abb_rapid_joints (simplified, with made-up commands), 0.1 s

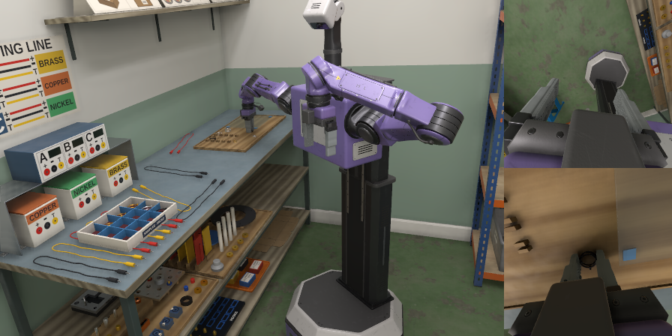R joints 149 80 -100 39 68 -82 -36, -17 -843 24, 0 0 -100, -78 -62 0, 28. L joints 152 77 66 130 0 -141 111, 317 280 301, 0 0 -100, 0 -100 0, 94. Torso joints 712. Base. Camera 998 1227 714, -41 -84 -37, -88 46 -8
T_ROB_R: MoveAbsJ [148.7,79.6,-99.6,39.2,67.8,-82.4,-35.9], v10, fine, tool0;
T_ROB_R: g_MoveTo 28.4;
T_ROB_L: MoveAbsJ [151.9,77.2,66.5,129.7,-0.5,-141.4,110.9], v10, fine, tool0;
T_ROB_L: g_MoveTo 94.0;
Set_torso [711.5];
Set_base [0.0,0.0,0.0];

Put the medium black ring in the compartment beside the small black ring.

T_ROB_R: MoveAbsJ [148.9,78.7,-100.4,39.8,68.5,-83.1,-36.0], v40, fine, tool0;
T_ROB_R: g_MoveTo 1.0;
Set_base [-0.1,0.0,0.0];
